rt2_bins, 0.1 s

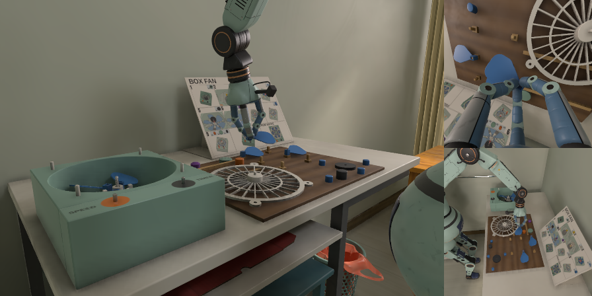R 530 -115 111, -1 -28 -96, 34 90 -26, 6, tips 0 -7 146, 11 5 146, -13 6 146. Base. Camera -65 481 255, 75 -62 -22, -64 -77 -2

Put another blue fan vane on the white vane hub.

0 126 144 131 135 120 102 255 128 129 127 126 127 127 130 127 127 128 128 128
